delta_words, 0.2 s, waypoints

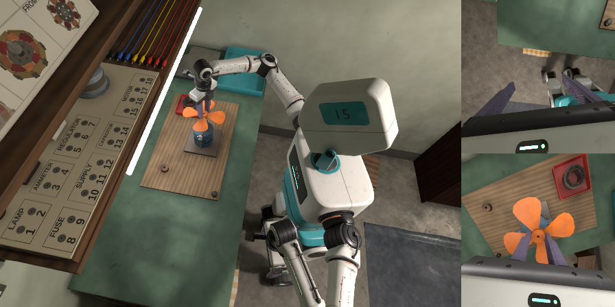R -61 1024 876, 0 100 1, 62 -1 78, 37. L 190 1023 240, 0 100 0, -9 0 100, 128. Base. Camera 2103, 5 84 54, 100 -6 0

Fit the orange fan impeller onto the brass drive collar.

R left 5 down 16 near 10 tipaway 0 close 9 L right 0 B500500500
